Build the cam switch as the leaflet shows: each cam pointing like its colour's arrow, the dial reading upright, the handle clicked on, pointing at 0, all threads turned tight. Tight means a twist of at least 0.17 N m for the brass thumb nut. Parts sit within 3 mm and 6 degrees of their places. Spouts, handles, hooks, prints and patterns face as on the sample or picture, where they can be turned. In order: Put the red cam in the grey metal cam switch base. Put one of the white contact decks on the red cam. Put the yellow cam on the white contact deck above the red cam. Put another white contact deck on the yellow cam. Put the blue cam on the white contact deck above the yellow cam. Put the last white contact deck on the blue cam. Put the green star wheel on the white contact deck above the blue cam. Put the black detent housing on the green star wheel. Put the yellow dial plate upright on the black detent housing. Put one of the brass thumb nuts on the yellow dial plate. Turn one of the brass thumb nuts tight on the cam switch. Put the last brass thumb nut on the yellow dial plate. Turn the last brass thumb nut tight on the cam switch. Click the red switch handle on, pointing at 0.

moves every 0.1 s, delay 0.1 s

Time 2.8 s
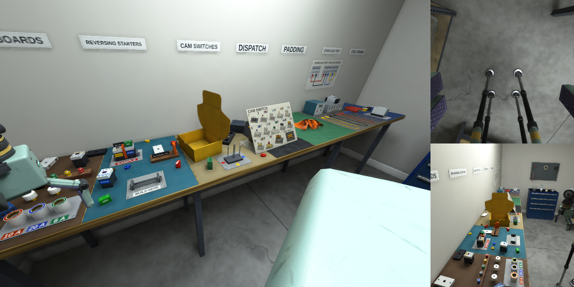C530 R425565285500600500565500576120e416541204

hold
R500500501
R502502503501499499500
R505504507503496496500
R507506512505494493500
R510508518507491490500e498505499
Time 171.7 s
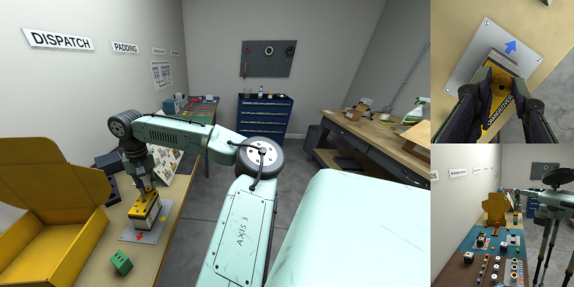C530 R439600343500600500592500539023e523550314

R499500500501550501500e501502501
R499500501500551500500
R499500501500545500510e499506503
R499500501500508501507
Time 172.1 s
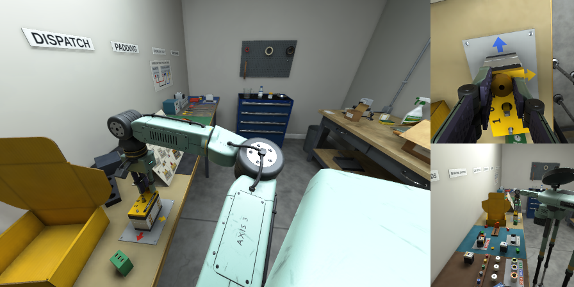C530 R439600343500600500594500466023e523550314

R499500501500469501500
R500501500500451500500
R500500500501447500500e499516506
R500500500501448500500e499508503
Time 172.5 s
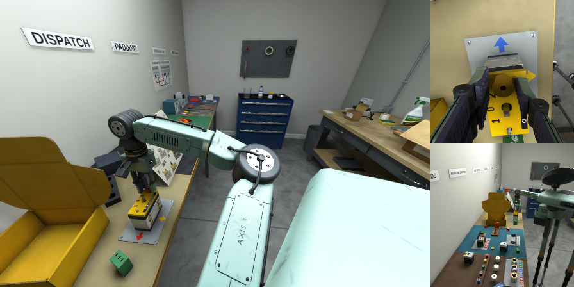C530 R439600343500600500599500489030e523557317

R500500500500447500500e499498500
R500500499500447499500e499500501
R500500500500448500500e499504502
R499500500500447500500e501499499
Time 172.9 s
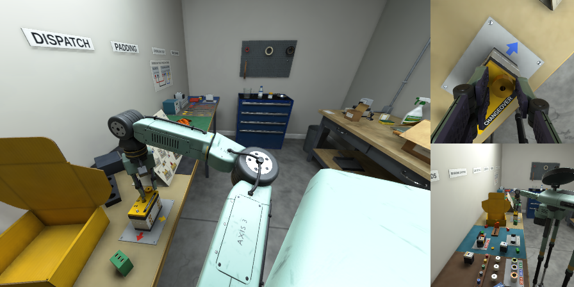C530 R438600343500600500572500569031e523560318

R500500500500448500500e500500500
R500500500500447500500e500498499
R500501500500447500500e500498499
R500500500500447500500e500503501
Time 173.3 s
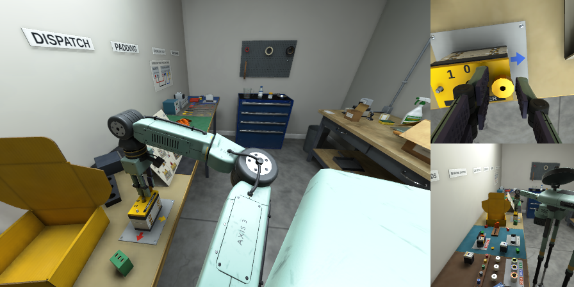C530 R438600343500600500512500599031e523559317

R500499500500447500500e500499500
R500500500500448500500e501498499
R500500500501448500500e500504501
R500500500501447500500e500499500
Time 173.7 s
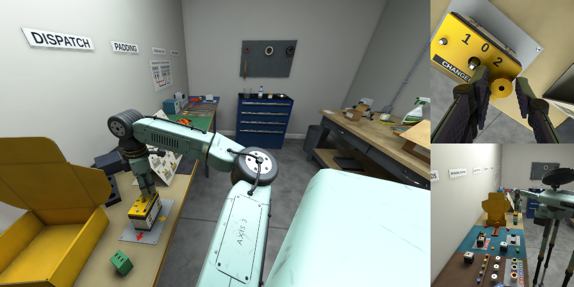C530 R438600343500600500431500572031e523559318

R500501500500447500500e500498500
R500500500500448500500e500502501
R500500500500448500500e500498499
R500500500500448500500e500500500
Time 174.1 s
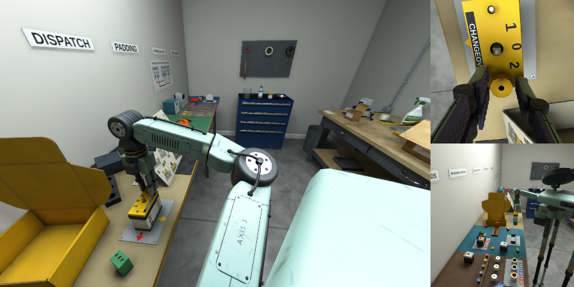C530 R438600343500600500401500512031e523559318

R500500500500448500500e498504502
R500500500500447500500e500499500
R500500500500455500489e500498499
R500499500500492500500
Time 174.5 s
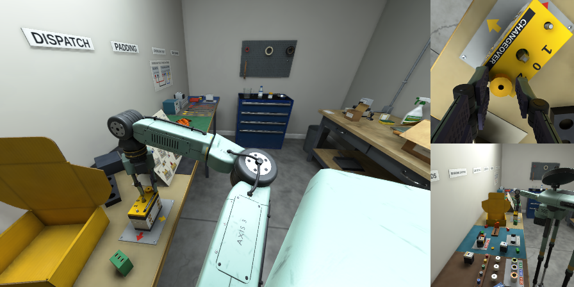C530 R438600343500600500422500438031e523559317

R500500500500530500500e501490496
R500500500500549500500
R500500500500554500500e501483494
R500500499500553500500
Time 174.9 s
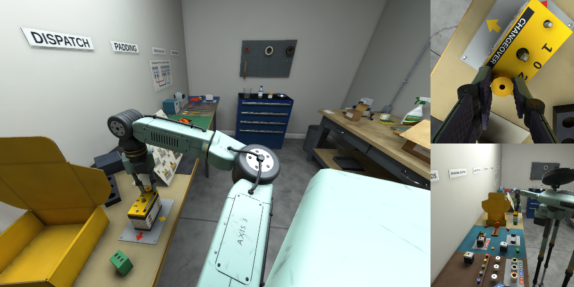C530 R438600344500600500409500458024e523556316

R499500499500552500500e500483493
R499500499500553500500e499493497
R499500499500553500500
R499500500500553500500e500502501
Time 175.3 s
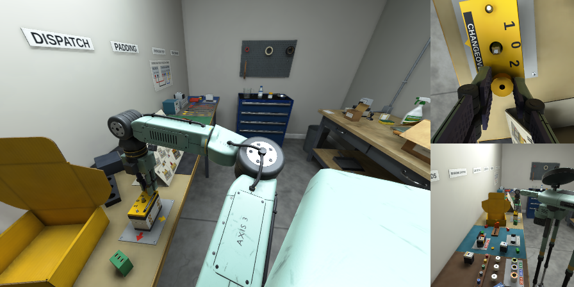C530 R439600344500600500406500534024e523550314

R499500500500552500500
R499500500500552501500e500499500
R498500500500553501500e500504502
R498500500500552501500
